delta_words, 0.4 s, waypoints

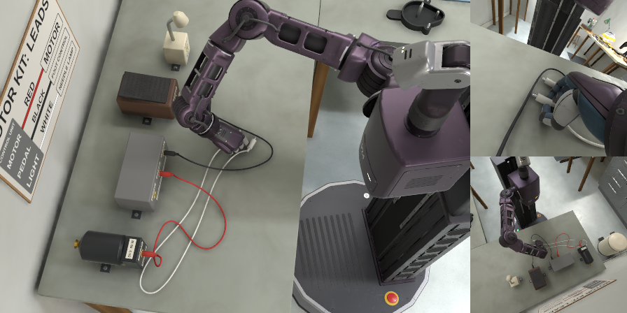R -30 1262 619, 13 97 22, 86 0 -51, 3, tips 14 27 90, 16 48 91, 5 37 59, -8 34 53, -17 33 48. Base. Camera 2079, -2 91 41, 100 3 0

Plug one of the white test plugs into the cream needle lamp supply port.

R right 0 tipaway 0 close 3t501502499i501496498m500500498r500500497l500501498 B500500500
